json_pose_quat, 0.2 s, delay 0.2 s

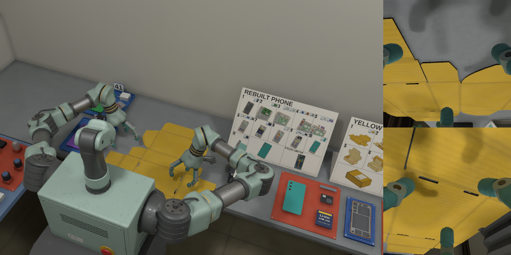R 451 -101 855, -16 25 -95, -98 4 18, 78, tips 0 -48 147, 40 23 147, -40 23 147. L 551 219 856, -4 -39 -92, 89 40 -21, 107, tips 0 62 147, 53 -31 147, -53 -31 147. Base. Camera -510 -423 2151, 68 21 -71, 35 -93 6
{"right": {"position": [0.451, -0.101, 0.855], "rotation": [0.028, -0.675, 0.722, 0.150], "gripper": 0.078, "thumb": [0.000, -0.048, 0.147], "index": [0.040, 0.023, 0.147], "middle": [-0.040, 0.023, 0.147]}, "left": {"position": [0.551, 0.219, 0.856], "rotation": [0.086, 0.519, 0.831, -0.180], "gripper": 0.107, "thumb": [0.000, 0.062, 0.147], "index": [0.053, -0.031, 0.147], "middle": [-0.053, -0.031, 0.147]}, "base": [0.000, 0.000, 0.000]}

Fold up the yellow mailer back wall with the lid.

{"right": {"position": [0.434, -0.048, 0.852], "rotation": [0.077, -0.635, 0.731, 0.237], "gripper": 0.062, "thumb": [0.000, -0.042, 0.147], "index": [0.035, 0.020, 0.147], "middle": [-0.034, 0.020, 0.146]}, "left": {"position": [0.629, 0.224, 0.869], "rotation": [0.179, 0.344, 0.879, -0.278], "gripper": 0.112, "thumb": [0.000, 0.064, 0.147], "index": [0.055, -0.032, 0.147], "middle": [-0.055, -0.032, 0.147]}}
